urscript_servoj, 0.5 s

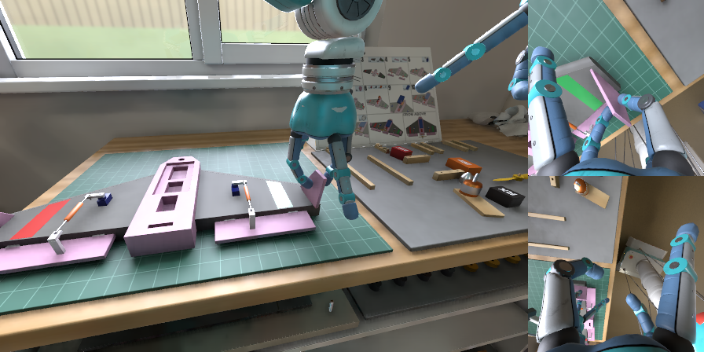R joints 108 73 -98 118 -71 74 86, 404 -249 194, 1 2 -100, -91 41 0, 45, tips 0 -29 111, 93 0 111, 0 29 111, -95 0 110. L joints 106 9 -103 67 -67 64 -5, 465 -63 72, 2 -2 -100, 25 -97 3, 12, tips 0 13 123, 93 0 111, 0 -12 123, -93 0 112. Torso joints 412. Base. Head 2 28. Camera 168 4 232, 89 4 -46, 4 -100 0
servoj([1.8889, 1.2662, -1.7163, 2.0636, -1.2471, 1.2893, 1.5043]) # right
rq_move(163) # right
set_thumb([0.000, -0.029, 0.111]) # right
set_index([0.093, 0.000, 0.111]) # right
set_middle([0.000, 0.029, 0.111]) # right
set_ring([-0.095, 0.000, 0.110]) # right
servoj([1.8418, 0.1655, -1.7976, 1.1651, -1.1699, 1.1188, -0.0786]) # left
rq_move(231) # left
set_thumb([0.000, 0.013, 0.123]) # left
set_index([0.093, 0.000, 0.111]) # left
set_middle([0.000, -0.012, 0.123]) # left
set_ring([-0.093, 0.000, 0.112]) # left
set_torso([0.412])
set_base([0.000, 0.000, 0.0000])
set_head([0.0426, 0.4815])

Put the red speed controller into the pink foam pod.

servoj([1.8893, 1.2647, -1.7162, 2.0633, -1.2470, 1.2896, 1.5054]) # right
set_index([0.096, 0.000, 0.108]) # right
set_middle([0.000, 0.030, 0.111]) # right
set_ring([-0.096, 0.000, 0.109]) # right
servoj([1.9362, 0.3111, -1.7453, 1.3149, -1.1319, 1.1817, -0.0614]) # left
rq_move(203) # left
set_thumb([0.000, 0.020, 0.123]) # left
set_index([0.096, 0.000, 0.108]) # left
set_middle([0.000, -0.020, 0.123]) # left
set_ring([-0.094, 0.000, 0.110]) # left
set_base([0.000, 0.000, 0.0002])
set_head([0.0412, 0.4815])
